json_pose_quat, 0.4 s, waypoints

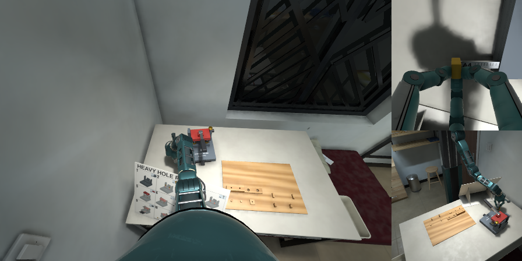R 565 155 51, 5 -2 -100, -33 -94 0, 6, tips 0 -15 152, 11 7 151, -5 3 151. Base. Head 4 50. Camera 104 10 876, 64 4 -77, 7 -100 0
{"arm": {"position": [0.565, 0.155, 0.051], "rotation": [0.003, 0.985, -0.168, 0.028], "gripper": 0.006, "thumb": [0.000, -0.015, 0.152], "index": [0.011, 0.007, 0.151], "middle": [-0.005, 0.003, 0.151]}, "base": [0.000, 0.000, 0.000], "head": [0.070, 0.874]}

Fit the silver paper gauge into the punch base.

{"arm": {"position": [0.566, 0.150, 0.051], "rotation": [0.004, 0.985, -0.170, 0.027], "gripper": 0.000, "thumb": [0.001, 0.004, 0.141], "index": [-0.005, -0.012, 0.137], "middle": [0.002, -0.005, 0.146]}}
